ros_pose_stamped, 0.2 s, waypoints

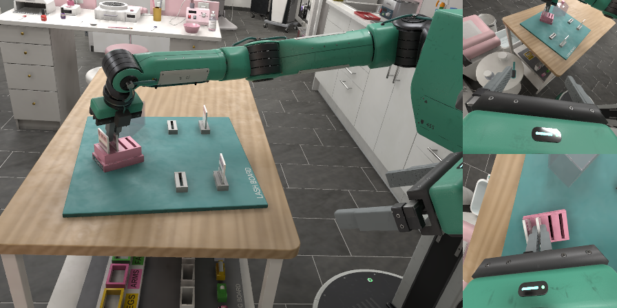R 816 -457 91, 6 -37 -93, -98 -17 0, 4. L 656 200 313, 20 -78 -59, -96 -28 5, 110. Camera 1009 443 573, -45 -74 -50, -88 47 10
right_pose: {position: {x: 0.8160, y: -0.4575, z: 0.0909}, orientation: {x: 0.752, y: -0.631, z: 0.145, w: 0.124}}
right_gripper: {position: 0.0040}
left_pose: {position: {x: 0.6564, y: 0.2005, z: 0.3130}, orientation: {x: 0.720, y: -0.527, z: 0.348, w: 0.287}}
left_gripper: {position: 0.1100}

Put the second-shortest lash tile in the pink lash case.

right_pose: {position: {x: 0.8158, y: -0.4569, z: 0.0898}, orientation: {x: 0.752, y: -0.631, z: 0.144, w: 0.125}}
right_gripper: {position: 0.0150}
left_pose: {position: {x: 0.6568, y: 0.2005, z: 0.3128}, orientation: {x: 0.720, y: -0.527, z: 0.348, w: 0.287}}
